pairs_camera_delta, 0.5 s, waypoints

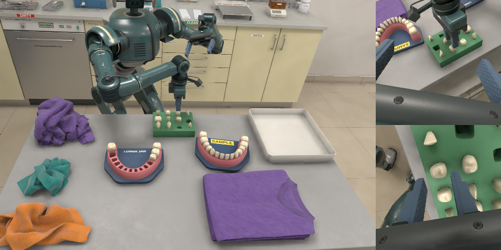R -45 -88 1354, -7 77 63, 10 63 -77, 33. L 46 -337 1381, -27 87 -41, -84 -1 54, 110. Base. Camera 870, 8 -78 -62

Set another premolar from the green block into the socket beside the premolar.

R: position x=-1 y=+30 z=+23 rotation rx=-0.5 ry=+0.4 rz=+0.3 | L: position x=+0 y=+0 z=+0 | base forward=+0 left=+0 turn_left=+0.0
